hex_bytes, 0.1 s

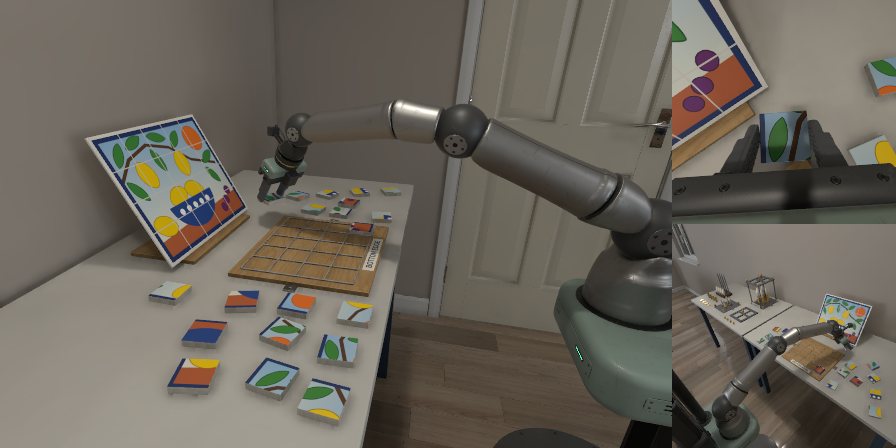R -165 345 1034, -40 83 39, 69 0 72, 53. Base. Camera 415, 1 38 92, 100 -2 0

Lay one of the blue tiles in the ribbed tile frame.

6E57797366D680D9CFA2F800800800
